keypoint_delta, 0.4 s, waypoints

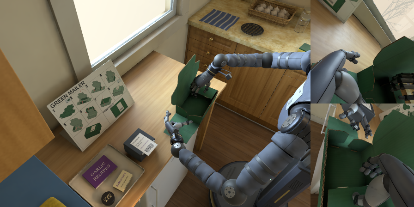R 263 984 923, -2 100 1, -89 -1 -46, 52, tips 14 14 122, 21 81 125, 5 81 125, -13 81 121, -28 83 109. L 127 994 764, 55 7 83, 83 -21 -52, 96, tips 7 29 114, 22 -118 119, 4 -108 125, -10 -40 66, -23 -39 59. Base. Camera 1957, 0 76 65, 100 0 0

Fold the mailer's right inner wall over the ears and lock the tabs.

R495505504504500502496500498t503497503i500499500m500500500r500500500l500500500 L496503504499500500500501500t500501499i500500500m500500500r500500500l500500501 B500500500
